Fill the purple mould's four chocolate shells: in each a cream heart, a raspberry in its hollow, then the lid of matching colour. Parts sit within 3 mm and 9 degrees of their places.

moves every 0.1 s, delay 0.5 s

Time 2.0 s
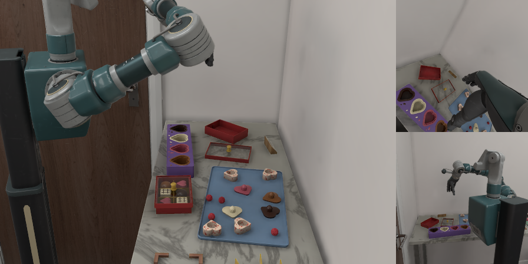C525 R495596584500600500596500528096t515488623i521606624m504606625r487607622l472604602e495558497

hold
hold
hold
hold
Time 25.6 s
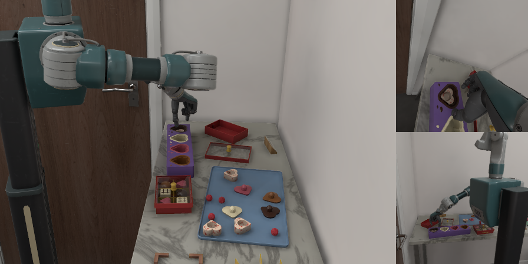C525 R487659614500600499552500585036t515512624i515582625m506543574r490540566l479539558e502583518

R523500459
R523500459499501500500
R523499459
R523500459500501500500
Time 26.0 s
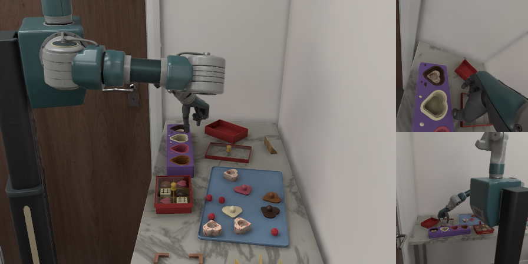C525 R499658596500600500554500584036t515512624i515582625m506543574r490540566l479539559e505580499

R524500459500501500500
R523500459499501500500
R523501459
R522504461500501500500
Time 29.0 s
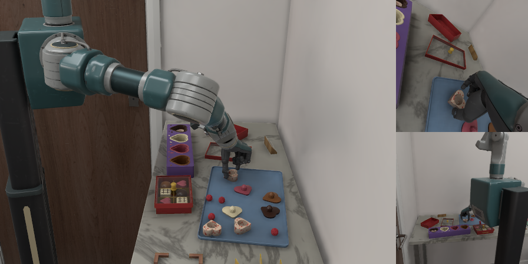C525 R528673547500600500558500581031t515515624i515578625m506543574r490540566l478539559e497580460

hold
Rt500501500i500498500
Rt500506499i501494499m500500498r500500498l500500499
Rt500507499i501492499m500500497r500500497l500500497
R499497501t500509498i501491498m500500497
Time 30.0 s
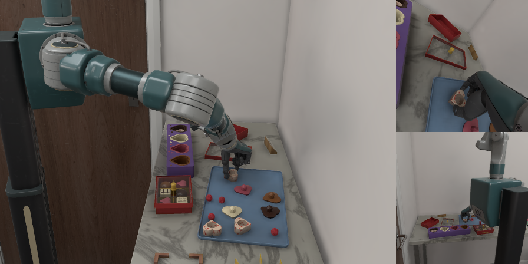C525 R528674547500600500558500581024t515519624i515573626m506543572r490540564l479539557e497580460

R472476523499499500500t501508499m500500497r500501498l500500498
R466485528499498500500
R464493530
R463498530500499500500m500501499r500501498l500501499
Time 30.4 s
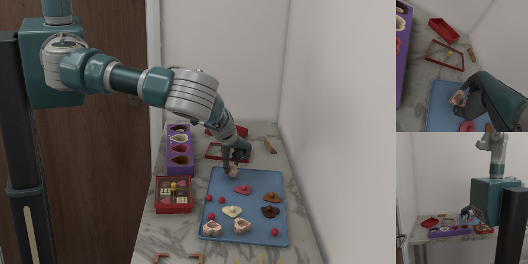C525 R527667548500600500558500582024t515519624i515572625m506543569r490540561l479540555e496575459

R463500530500499500500e509511522
R462500530e510509526
R463500529501499500500
R464502528501498500500
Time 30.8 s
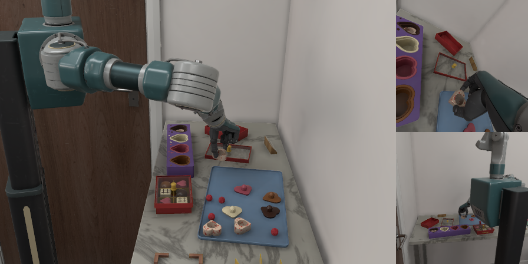C525 R515658557500600500555500583024t515519624i515572625m506543566r490541559l479540553e499575463

R470502524
R476505519500498500500
R484504513
R491504507500499500500
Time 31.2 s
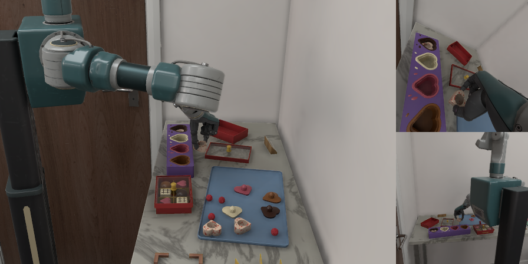C525 R499658569500600500554500584024t515519624i515572625m506544565r490542557l478541552e502580474

R496503503500499500500
hold
hold
R499500500
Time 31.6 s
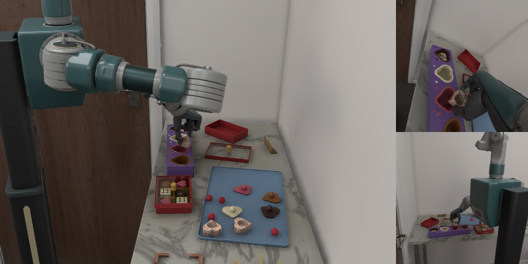C525 R487660578500600500552500585024t515519624i515572625m506544565r490542557l478541552e504584484

hold
hold
hold
R498503501
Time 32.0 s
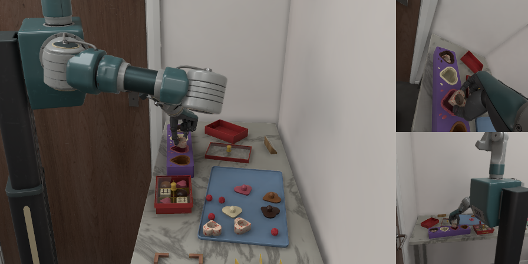C525 R486661579500600500551500586024t515519624i515572625m506544565r490542557l478541552e504585485

R496506501499501499500
R496509501
R498509500
R500507500500500500500
R499504500t501507499i500495499
R499502501t500502500i500498500
R499502501t500499500i500501500
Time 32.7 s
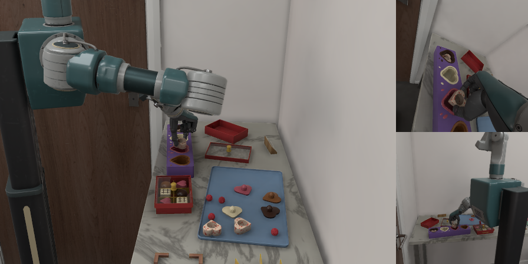C525 R485662579500600500552500586024t515519624i515572625m506544565r490542557l478541552e504587486

Rt500498500
Rt500498500i500502500
Rt500498500i500502500
Rt500495500i500506500m500500501r500500501l500500501
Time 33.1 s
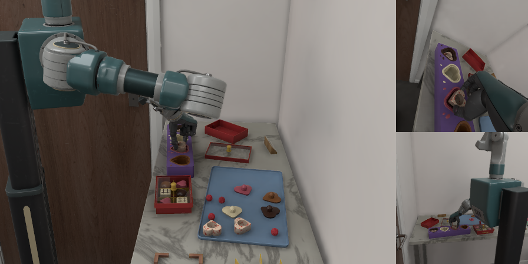C525 R485665579500600500552500586024t515519624i515572625m506544565r490542557l478541552e503589486

Rt500495500i500507500m500499505r500499502
Rm500500506r500499506l501498506
Rm500500506l501498505
R498498501m500500505l500500503
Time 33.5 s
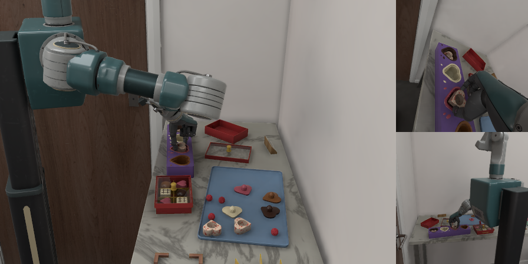C525 R485666579500600500552500586028t515517625i515574625m506544565r490542557l478541552e503589486

R498494501500501500500r500500502l500500502
R499490498500503500500r500500502l500500502
R503486491500507500500m500500501
R507485482500511500500r500500502
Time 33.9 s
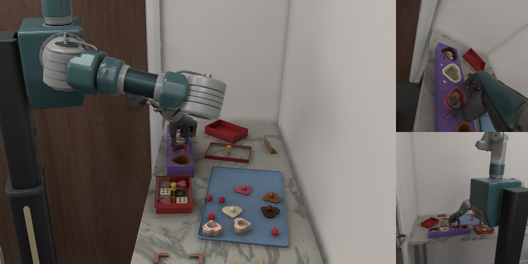C525 R485666579500600500552500586035t515512625i515581625m506544570r490541561l479540555e503589486

R511487470500512500500
R516492460500512500500
R519496453500513499500
R520499450499513499500
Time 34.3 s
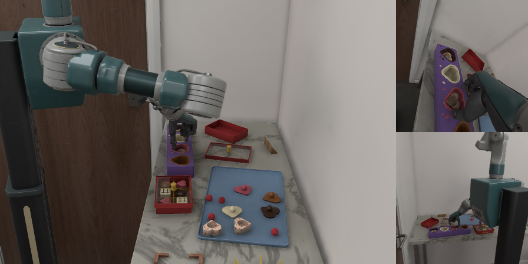C525 R485663578500600500555500584036t515512625i515581625m506544574r490541564l479539559e503587484

R520500449499513500500e478491453
R521500450500513500500e475489454
R521500449500512500500
R521499449500512500500
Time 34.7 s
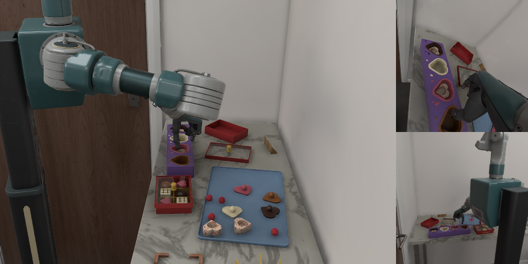C525 R492658564500600500569500573036t515512625i515581625m506544574r490541566l479539559e500584468

R520499449499513500500
R520500449499513500500
R521500449500513500500
R521499449500513500500
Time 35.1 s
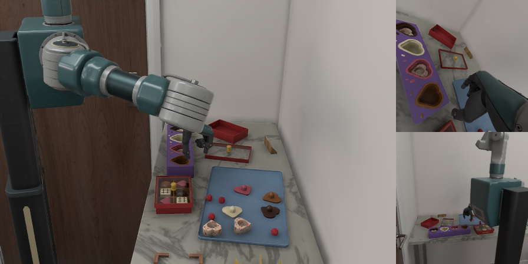C525 R502658542500600500582500558036t515512625i515581625m506544574r490541566l479539559e489581447

R520499449499512499500
R520499449499512499500
R520500449500513500500
R520503452500513500500
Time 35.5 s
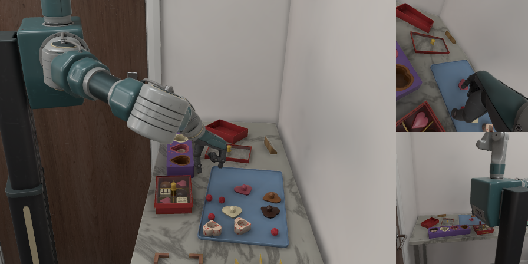C525 R512658520500600500591500541036t515512625i515581625m506544574r490541566l479539559e475578432

R517510458500513500500
R513515467499513499500
R508518480499513499500e506500502
R503517491500512499500
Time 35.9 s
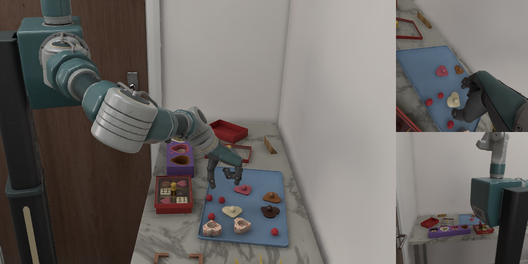C525 R522658498500600500597500524036t515512625i515581625m506544574r490541566l479539559e462577423

R501511497500509499500
R499506499499505500500
R499502501
hold
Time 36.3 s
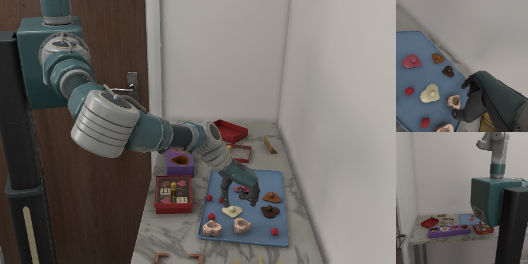C525 R530663482500600500600500504036t515512625i515581625m506544574r490541566l479539559e460577422

R498499501500500500500
hold
R499499501
hold
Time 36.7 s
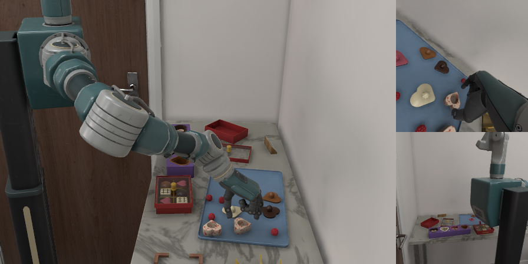C525 R531668480500600500600500493036t515512625i515581625m506544574r490541566l479539559e463578423

hold
R500504502
R501509504
R501511504
R500510502t500502500i500497500
R498508500t500503500
R498506500t500507499i500493499m500500497r500500497l500500498
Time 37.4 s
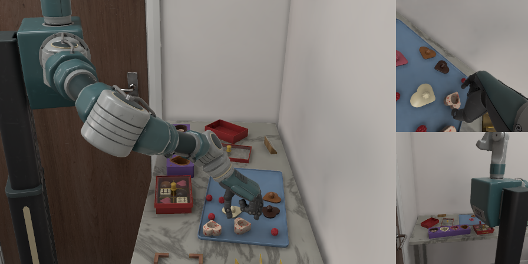C525 R531668480500600500600500493036t515512625i515581625m506544574r490541566l479539559e464578423

Rt500500499i500499500m500500501r500499500l500500501
Rt500504500i500496500m500500499l501500500
Rt500499501i500502501m500500502l500500501
R499499501t500504500i500496500
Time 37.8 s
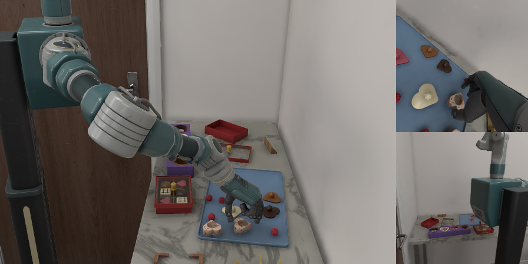C525 R532673481500600500600500493035t515512625i515580625m506544574r490541566l479539559e466580425

Rt500504500i500495500
Rt500505500
Rt500504500i500495500
Rt500501500i500498500
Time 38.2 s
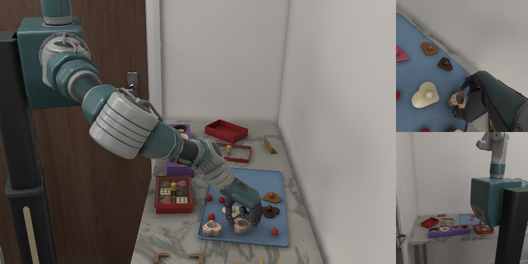C525 R532674481500600500600500493029t515516624i515576625m506544574r490540566l479539559e466580425

Rt500505499i501494499m500500498r500501498l501500499
Rm500500497r500500497l501500497
Rt500507499i501493499m500500497
Rt500507499m500500497r500500497
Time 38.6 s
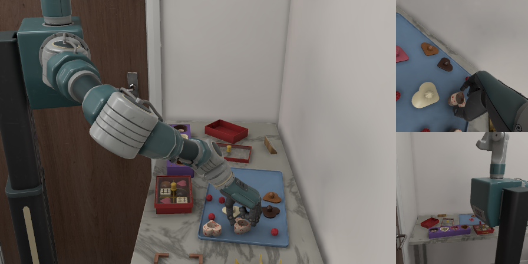C525 R532674481500600500600500493024t515519625i515573625m506544574r490540566l478539559e466580425

Ri500493499m500500497r500500497l500500498
Rm500500497l500500498
R499497501500502500500t500507499m500500497r500500497l500500498
R498493501500505500500t501508499m500500497l500501498
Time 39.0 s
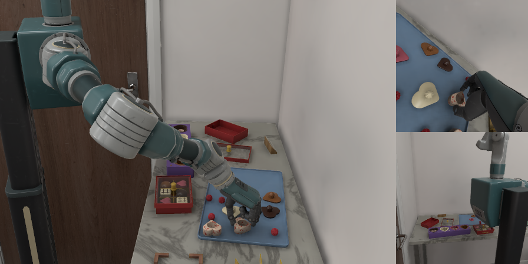C525 R532674481500600500600500493023t515520624i515571625m506544571r490540563l479539557e466580425

R498486502500510500500i501493499m500500497r500501498
R498478504500515500500
R496474510500518500500t500507499m500501498r499501499l500501499
R493474516500519499500
R490478522500519499500
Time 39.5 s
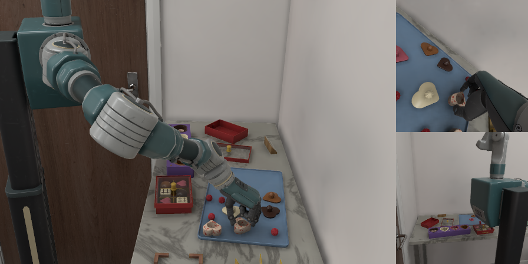C525 R532673481500600500600500491022t515520624i515571625m507544568r491540560l479539554e466580425

R489484527500519500500r500502499
R489490529500519500500e530499524
R488495530500519500500e531502528
R487497531499519500500
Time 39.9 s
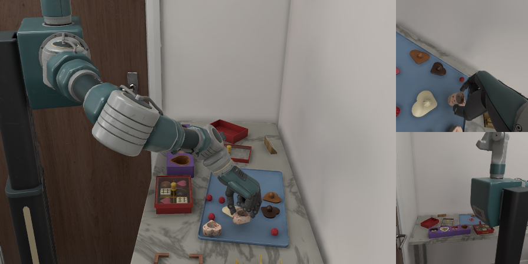C525 R531664483500600500595500469022t515521624i515571626m507544565r490541558l478541553e469579427

R486499531500519501500
R487499531500519500500
R488500531500519500500
R487500531500519500500e522506535
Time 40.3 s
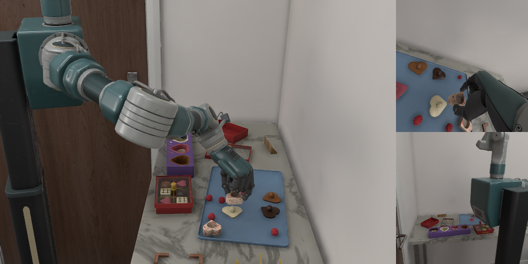C525 R526658494501600500582500443022t515521624i515571626m507545564r490542557l478541553e481579437

R487500531500519500500e522498538
R487499531500518500500e521491541
R488499531500518500500e518490540
R488499531500519500500e515490539
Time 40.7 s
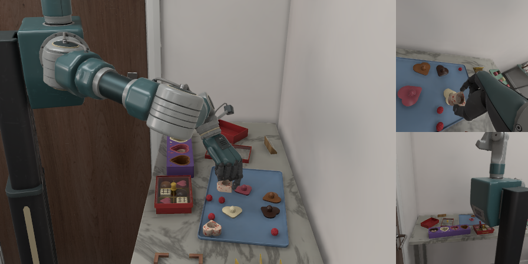C525 R521658507500600500563500422022t515521624i515571626m507545564r490543557l478541553e492584452

R487500531500519500500e513488541
R487499531501519500500e510487539
R487499531501519500500e507489537
R487499531500519500500e506487538
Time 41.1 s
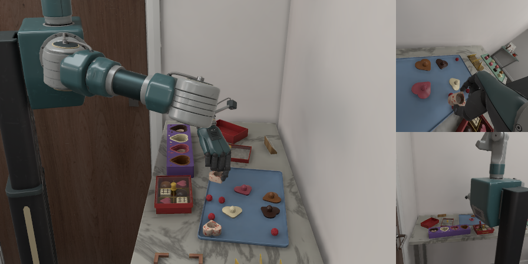C525 R515658520500600500539500408022t515521624i515571626m507545564r490543557l478541553e501581470

R487500530500519500500e504490537
R488499531501519500500e502498530
R488499530501519500500
R487500530500519501500
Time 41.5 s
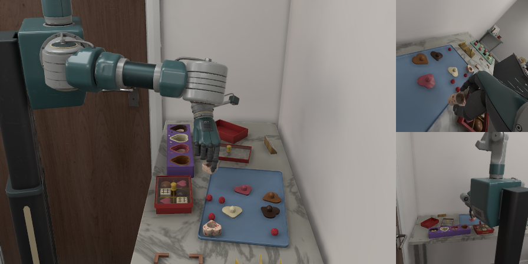C525 R510658533500600500511500401022t515521624i515571626m507545564r490543557l478541553e505576487

R487500530500518501500
R487500530500518500500
R487500530500519499500
R487500530501519500500
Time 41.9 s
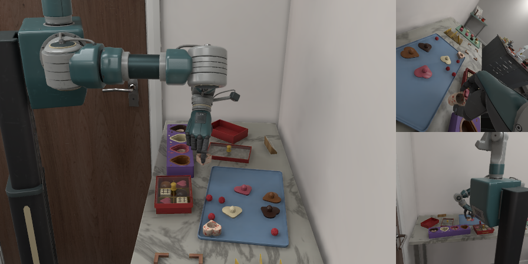C525 R505658545501600500482500402022t515521624i515571626m507545564r490543557l478541553e505575501

R487500530501519500500
R488499530500519500500
R487500530500519500500
R487500530501519500500
